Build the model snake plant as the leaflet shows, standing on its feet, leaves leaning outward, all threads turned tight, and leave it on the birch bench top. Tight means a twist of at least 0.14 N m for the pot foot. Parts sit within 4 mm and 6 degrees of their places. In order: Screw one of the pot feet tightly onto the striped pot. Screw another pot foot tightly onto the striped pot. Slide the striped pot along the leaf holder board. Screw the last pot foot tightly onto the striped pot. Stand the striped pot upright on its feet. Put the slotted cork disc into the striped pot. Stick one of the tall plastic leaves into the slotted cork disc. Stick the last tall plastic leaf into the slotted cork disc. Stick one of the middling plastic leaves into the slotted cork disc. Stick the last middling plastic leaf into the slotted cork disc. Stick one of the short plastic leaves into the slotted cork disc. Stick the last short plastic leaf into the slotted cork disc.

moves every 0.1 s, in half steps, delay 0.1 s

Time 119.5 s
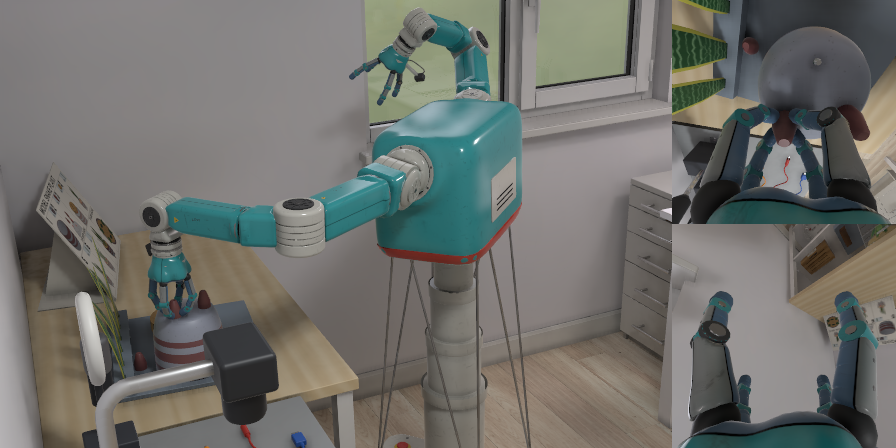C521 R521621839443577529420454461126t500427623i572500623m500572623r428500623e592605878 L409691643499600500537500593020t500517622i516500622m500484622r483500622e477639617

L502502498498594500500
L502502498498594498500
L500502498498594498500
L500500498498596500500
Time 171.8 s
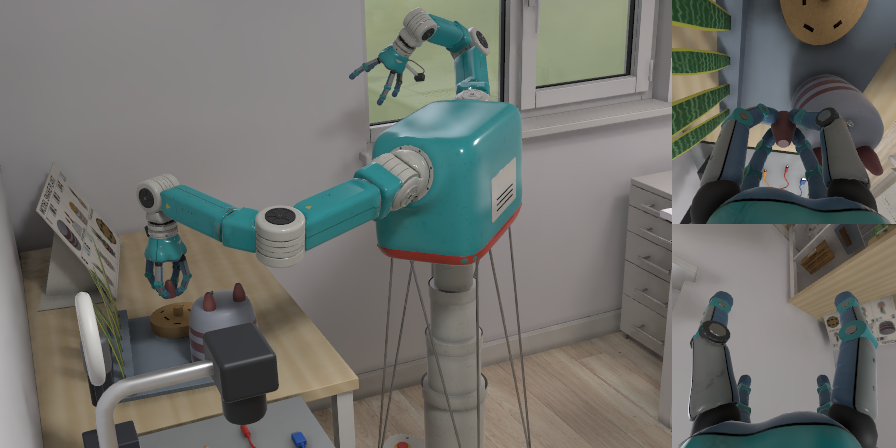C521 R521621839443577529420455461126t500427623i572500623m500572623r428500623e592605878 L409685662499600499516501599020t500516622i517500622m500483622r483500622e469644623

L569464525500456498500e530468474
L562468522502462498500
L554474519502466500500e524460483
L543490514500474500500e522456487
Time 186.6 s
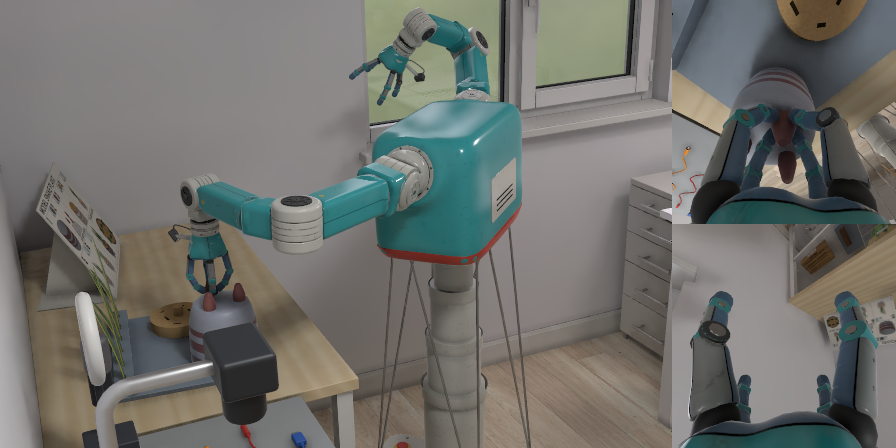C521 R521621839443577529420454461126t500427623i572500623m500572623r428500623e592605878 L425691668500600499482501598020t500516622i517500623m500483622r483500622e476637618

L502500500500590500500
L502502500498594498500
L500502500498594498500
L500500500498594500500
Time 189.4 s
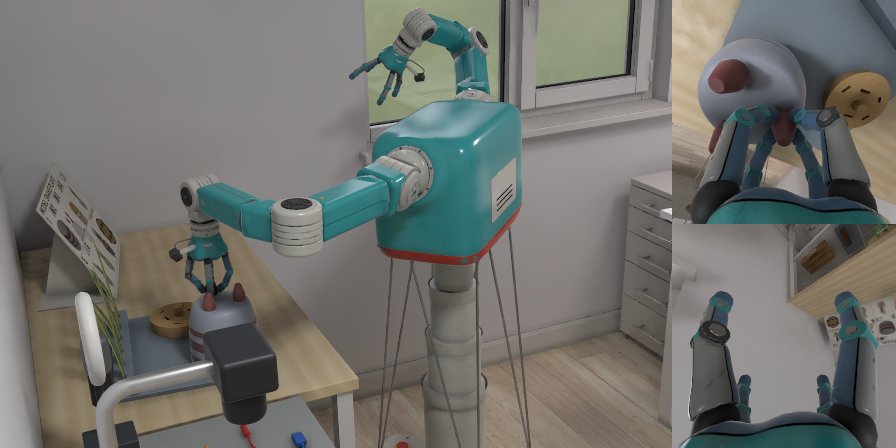C521 R521621839443577529420454461126t500427623i572500623m500572623r428500623e592605878 L425691668500600500400500504020t500516622i516500622m500483622r483500622e476638618

L502500500498588500500
L502500500500556500500
hold
hold
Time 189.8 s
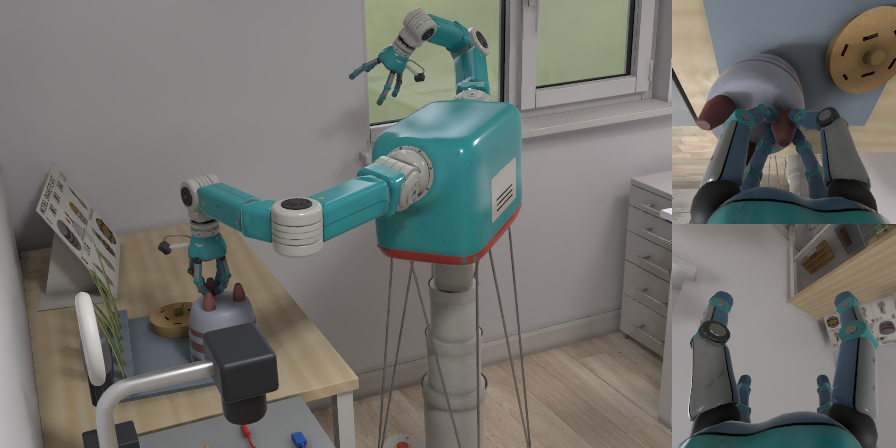C521 R521621839443577529420454461126t500427623i572500623m500572623r428500623e592605878 L425691668500600500411500545020t500516622i516500623m500483622r483500622e476638618

hold
Lt500492496i487500494m500513494r513500494
Lt500501500i499500500m500501500r501500500
Lt500501500i501500500m500499500r499500500
Lt500502500i502500500m500498500r497500500
Lt500503500i502500500m500497500r497500500
L500500500
Lt500501500m500498500
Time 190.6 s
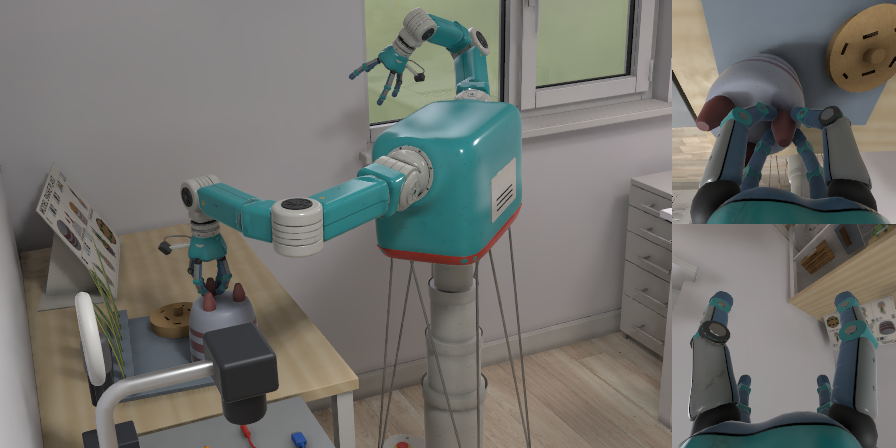C521 R521621839443577529420454461126t500427623i572500623m500572623r428500623e592605878 L425691668500600500411500545027t500520623i520500623m500480623r480500623e476639618

hold
L500494500500492500500i502500500m500499500r499500500
L500490500500478500500t500501500m500499500r498500500
L500492500500450500500m500499500
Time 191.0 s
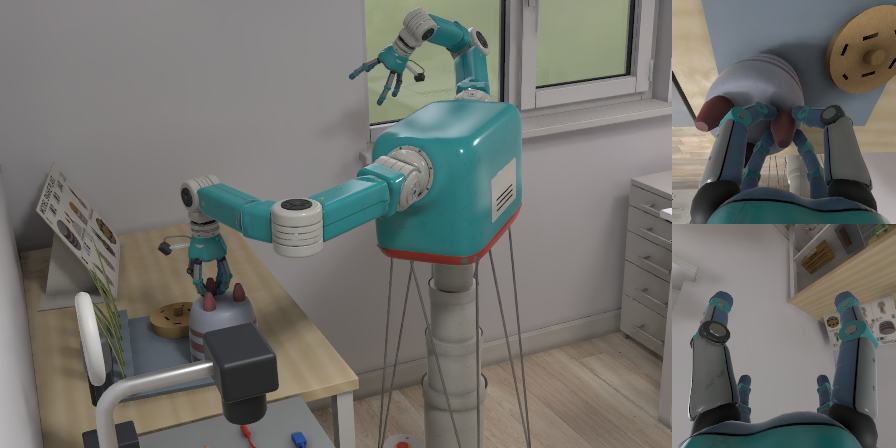C521 R521621839443577529420454461126t500427623i572500623m500572623r428500623e592605878 L424691669500600500409500541029t500521623i521500623m500479623r479500623e476639618

L502494500500418500500t500502500m500499500
L502496500502400500500
L500498498502394502500
L500498498502392502500
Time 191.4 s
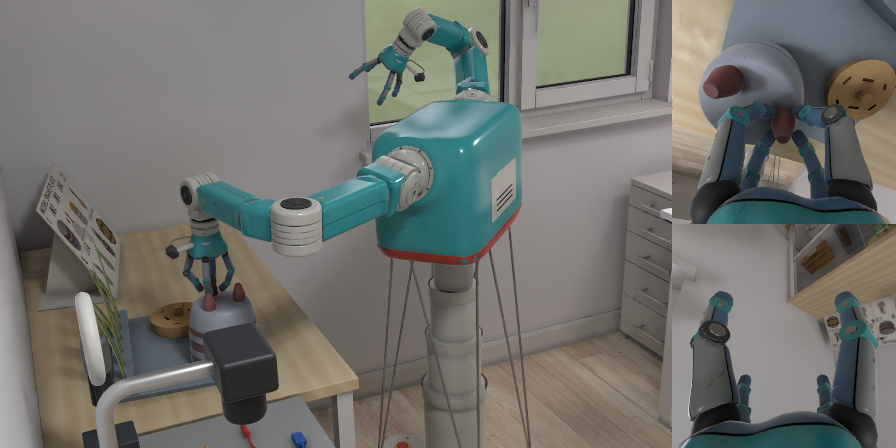C521 R521621839443577529420454461126t500427623i572500623m500572623r428500623e592605878 L425690669500600500402500480032t500523623i522500623m500478623r478500623e476638618

L502498500502392500500
L502498500500392500500
L500498500500392500500
L500498500502392500500
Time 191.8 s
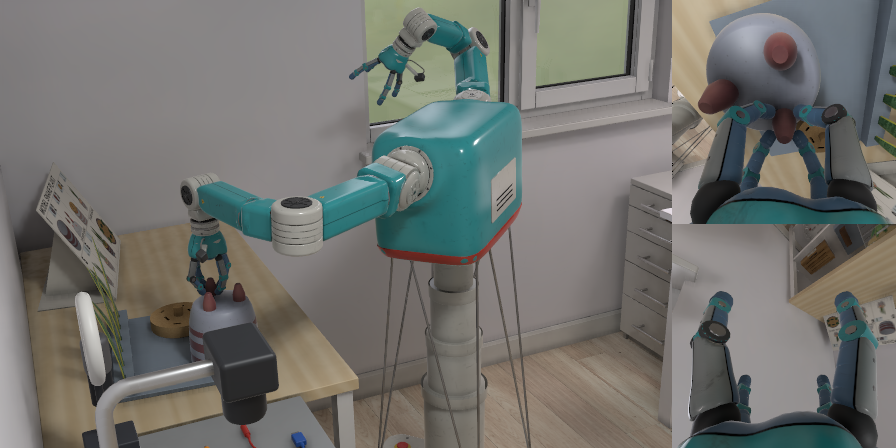C521 R521621839443577529420454461126t500427623i572500623m500572623r428500623e592605878 L425690669500600499448499415032t500523623i522500623m500478623r478500623e476638618

L500498498502392500500
L502496498502392500500
L502498500502392500500
L502498500500392500500
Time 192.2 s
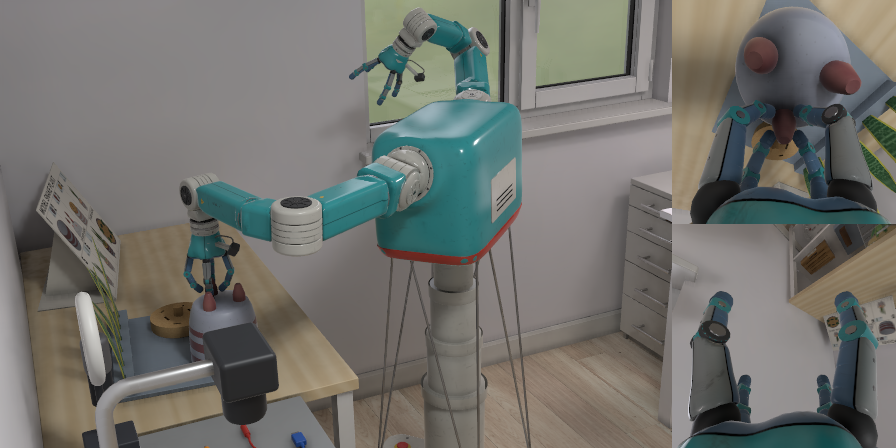C521 R521621839443577529420454461126t500427623i572500623m500572623r428500623e592605878 L424690669500600500517500401032t500523623i522500623m500478623r478500623e476638618

L500498500500390500500
L500498500502390502500
L500498500502392502500
L502496498502392500500
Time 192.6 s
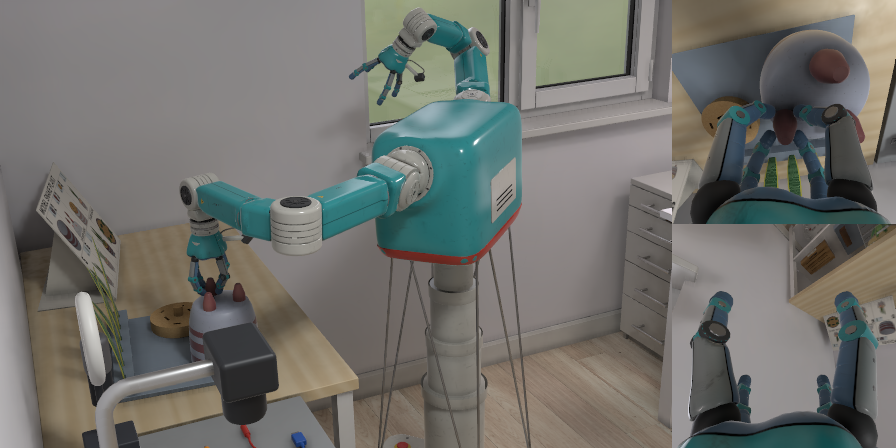C521 R521621839443577529420454461126t500427623i572500623m500572623r428500623e592605878 L424690669500600500589500454032t500523623i522500623m500478623r478500623e476638618

L502498498502392500500
L500498500500392500500
L500498500500392500500
L500496500502392502500
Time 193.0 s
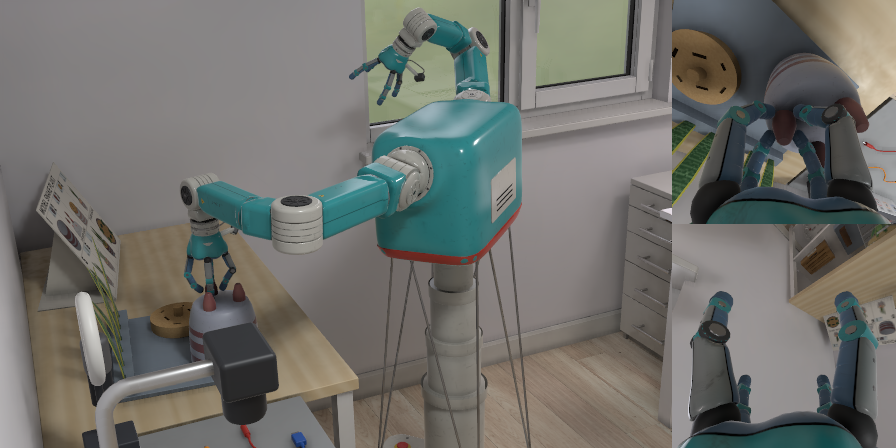C521 R521621839443577529420454461126t500427623i572500623m500572623r428500623e592605878 L424690669500600499595500533032t500523623i522500623m500478623r478500623e476637618

L502496500502392502500
L502498500502392500500
L500498500502392500500
L500498500502392500500
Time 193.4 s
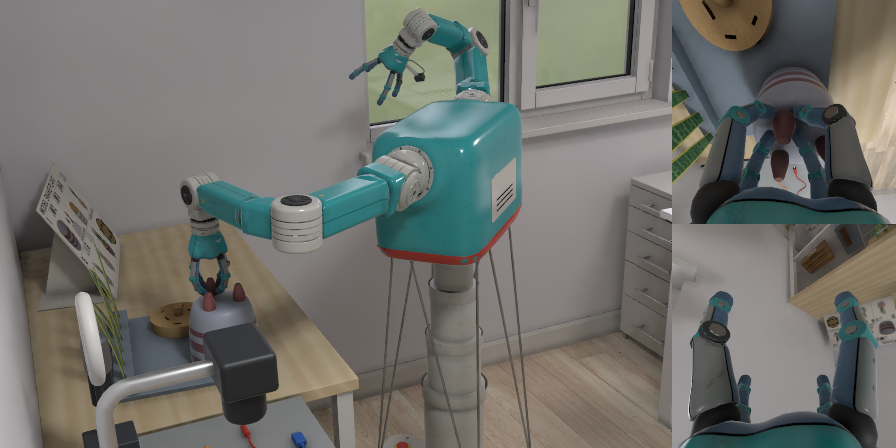C521 R521621839443577529420454461126t500427623i572500623m500572623r428500623e592605878 L424690669500600500541500591032t500523623i522500623m500478623r478500623e476637618

L502498500500392502500
L502498498500416502500
L500496498500460500500
L500498500
